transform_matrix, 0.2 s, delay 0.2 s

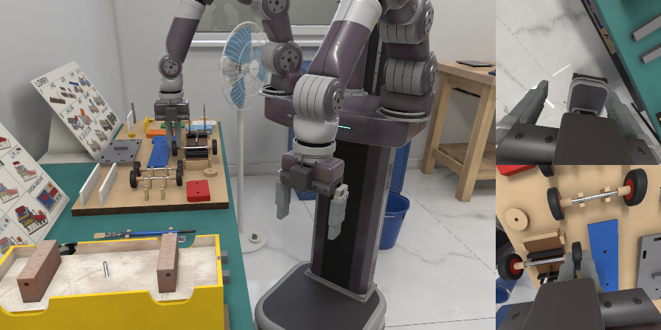R 350 -367 98, 1 0 -100, 70 -71 0, 13. L 523 184 125, 0 0 -100, 0 -100 0, 94. Base. Camera 1049 458 483, -72 -57 -40, -62 79 1
right matrix: 0.711 0.703 0.008 0.350 0.703 -0.711 0.003 -0.367 0.008 0.004 -1.000 0.098; gripper: 0.013
left matrix: 1.000 0.000 -0.002 0.523 0.000 -1.000 0.000 0.184 -0.002 0.000 -1.000 0.125; gripper: 0.094
base: 0.000 0.000 0.000

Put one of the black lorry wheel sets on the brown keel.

right matrix: 0.710 0.704 0.003 0.345 0.704 -0.710 0.000 -0.368 0.002 0.002 -1.000 0.093; gripper: 0.007
left matrix: 1.000 0.000 -0.001 0.524 0.000 -1.000 0.000 0.184 -0.001 0.000 -1.000 0.124
